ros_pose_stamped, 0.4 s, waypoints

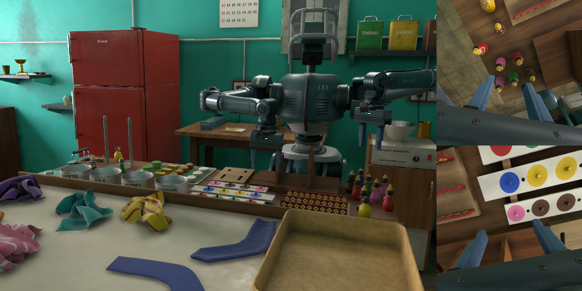R 480 -92 111, -1 0 -100, -1 -100 0, 76. L 402 246 202, 0 0 -100, -58 -81 0, 50. Base. Camera 1738 170 475, -92 -32 -22, -33 94 1
right_pose: {position: {x: 0.4795, y: -0.0916, z: 0.1107}, orientation: {x: -1.000, y: 0.004, z: 0.006, w: 0.000}}
right_gripper: {position: 0.0760}
left_pose: {position: {x: 0.4024, y: 0.2460, z: 0.2020}, orientation: {x: -0.952, y: 0.305, z: -0.001, w: 0.000}}
left_gripper: {position: 0.0499}
base: {forward: 0.0000, left: 0.0000, turn_left: 0.000}

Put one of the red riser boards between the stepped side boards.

right_pose: {position: {x: 0.5252, y: -0.1619, z: 0.0888}, orientation: {x: -1.000, y: 0.004, z: 0.001, w: 0.000}}
left_pose: {position: {x: 0.4409, y: 0.1815, z: 0.1393}, orientation: {x: -0.845, y: 0.535, z: -0.006, w: -0.001}}
left_gripper: {position: 0.0259}
base: {forward: -0.0001, left: -0.0002, turn_left: -0.001}
